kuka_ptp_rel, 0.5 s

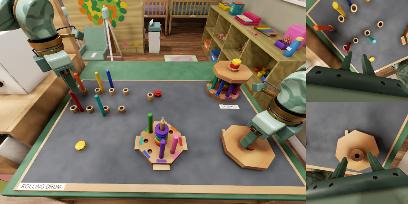R joints 125 72 -115 132 -118 99 4, 392 -302 74, 0 1 -100, 41 -91 -1, 60. L joints 129 48 -110 97 -107 106 -34, 532 263 163, 0 0 -100, -73 -68 0, 30. Torso joints 227. Base. Head 0 46. Camera 196 0 441, 69 0 -73, 0 -100 0

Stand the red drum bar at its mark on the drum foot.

R: PTP_REL {A1 0.01, A2 -0.02, A3 0.01, A4 0.03, A5 0.00, A6 0.01, A7 0.05}
L: PTP_REL {A1 -2.45, A2 1.35, A3 -1.37, A4 -4.46, A5 -0.83, A6 -2.49, A7 -5.69}
